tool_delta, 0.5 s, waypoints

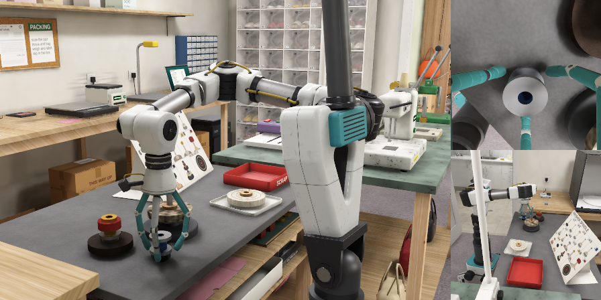R -152 493 1062, 0 100 0, 5 0 100, 65, tips 0 -39 199, 33 20 199, -33 19 199. Base. Camera 519, 0 23 97, 100 0 0

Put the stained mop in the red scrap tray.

R500503405500500500481t500508500i493495500m507497500 B500500500
